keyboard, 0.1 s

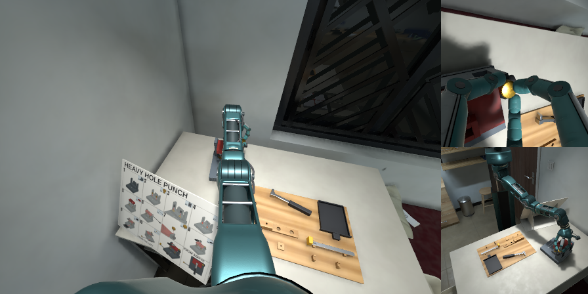R 116 586 631, 53 83 19, 68 -27 -68, 19, tips 0 -22 153, 6 3 146, -21 12 152. Base. Head 34 46. Camera 742, 0 71 70, 100 0 0

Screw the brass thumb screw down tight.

> q9 z5
